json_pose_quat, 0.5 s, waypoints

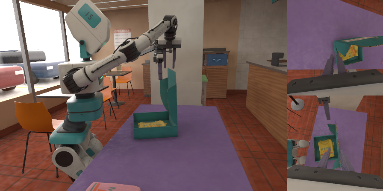R 562 -39 419, 4 31 -95, 96 -26 -5, 39. L 545 202 309, -1 -23 -97, -1 -97 23, 13. Base. Camera 321 -1222 529, 6 97 -23, 100 -8 -4
{"right": {"position": [0.562, -0.039, 0.419], "rotation": [0.115, -0.787, -0.596, -0.111], "gripper": 0.039}, "left": {"position": [0.545, 0.202, 0.309], "rotation": [0.114, 0.994, -0.005, -0.002], "gripper": 0.013}, "base": [0.000, 0.000, 0.000]}

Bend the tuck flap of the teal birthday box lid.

{"right": {"position": [0.580, -0.006, 0.420], "rotation": [0.121, -0.696, -0.692, -0.146]}, "left": {"position": [0.545, 0.203, 0.288], "rotation": [0.128, 0.992, -0.005, 0.001]}}
